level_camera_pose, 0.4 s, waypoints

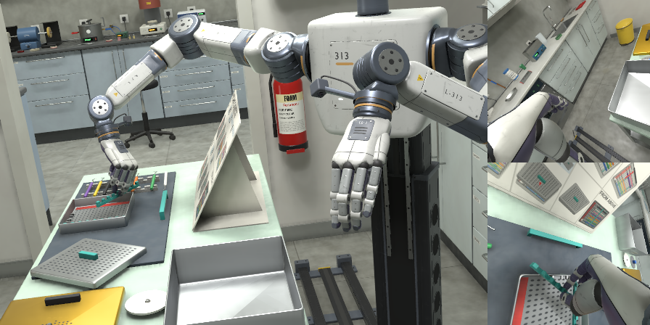R -406 556 1659, -36 93 -7, 81 27 -52, 0, tips 15 36 124, 16 56 125, 6 44 68, -9 41 60, -21 38 54. L 130 383 940, 0 100 0, 52 0 86, 96, tips 15 12 123, 21 -106 124, 4 -106 125, -13 -107 122, -28 -104 102. Base. Camera 631, -3 30 95, 99 11 0
R399639665464593493581527448000t500500500i500500500m500500500r500500500l500500500 L533596485500600500552500586096t500500500i500500500m500500500r500500500l500500500 B500500500

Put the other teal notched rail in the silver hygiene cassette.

R391639665463593505558527423000t500503499i500497499
